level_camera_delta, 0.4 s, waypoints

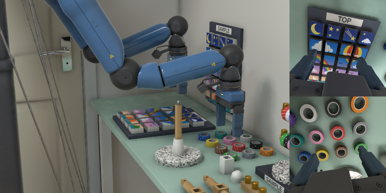R 254 491 1424, 0 100 0, 32 0 -95, 94. L 114 435 1716, 0 100 0, 29 0 -96, 94. Base. Camera 568, 0 26 96, 100 1 0

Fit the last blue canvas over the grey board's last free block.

done
